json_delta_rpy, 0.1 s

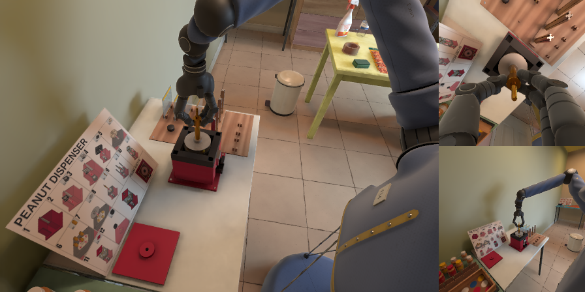R 720 -56 254, 0 0 -100, -64 -77 0, 16, tips 0 -19 176, 15 19 177, -15 19 178. Base. Camera 402 451 788, 28 -61 -74, -89 -46 5

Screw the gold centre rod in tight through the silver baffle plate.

{"arm": {"position": {"x": 0.2, "y": -0.9, "z": 0.1}, "rotation": {"roll": 0.0, "pitch": 0.0, "yaw": -10.8}, "grip": 0.00}}
